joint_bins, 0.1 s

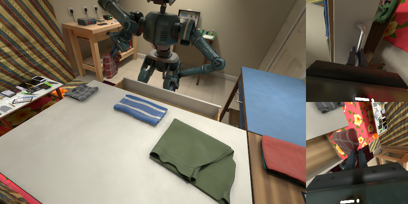R joints 121 11 -119 88 -76 104 -108, 475 -143 933, 7 -60 -80, -15 -80 58, 11. L joints 39 60 -108 127 -46 -81 23, 365 229 676, 94 2 -35, -35 0 -94, 10. Torso joints 255. Base. Camera 1205 417 1275, -74 -27 -62, -39 92 7

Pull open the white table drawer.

128 128 128 128 128 128 128 20 126 129 127 130 126 127 128 0 128 128 128 128
